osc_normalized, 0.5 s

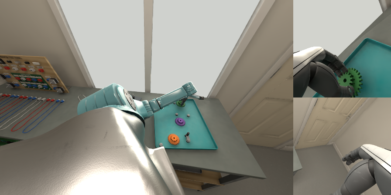R 460 -111 505, 0 0 -100, 100 0 0, 96, tips 15 -12 123, 21 106 124, 4 106 125. L 516 500 56, 0 0 -100, -47 -88 0, 31, tips 15 -23 124, 23 -68 125, 6 -70 125. Base. Head 71 42. Camera 93 79 578, 24 71 -66, 95 -32 0

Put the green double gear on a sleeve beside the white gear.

[0.000, 0.000, 0.000, 0.000, 0.000, 0.000, -1.00, 0.000, 0.000, 0.000, 0.000, 0.000, 0.000, 0.000, 0.000, 0.000, -0.705, 0.383, 0.182, 0.002, -0.010, 0.027, 0.65, 0.000, 0.000, 0.000, 0.000, 0.000, 0.000, 0.000, 0.000, 0.000, 0.000, 0.000, 0.000, 0.000, 0.000]
